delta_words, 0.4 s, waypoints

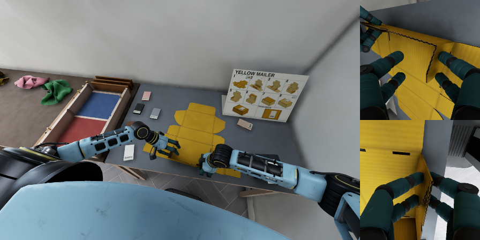R 121 688 163, -16 99 6, -19 3 -98, 0, tips 19 -1 128, 19 14 129, -19 12 128, -19 -8 125. L -36 660 237, 60 79 -12, -77 62 16, 47, tips 19 33 131, 19 -31 131, -19 -31 131, -19 33 131. Base. Camera 1547, 0 84 54, 100 0 0

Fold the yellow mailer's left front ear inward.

R down 1 ccw 1t500516491i500472484m500475485r500523484 L right 42 near 14 tipaway 0 close 2t500498500i500500500m500500500r500499500 B500500500
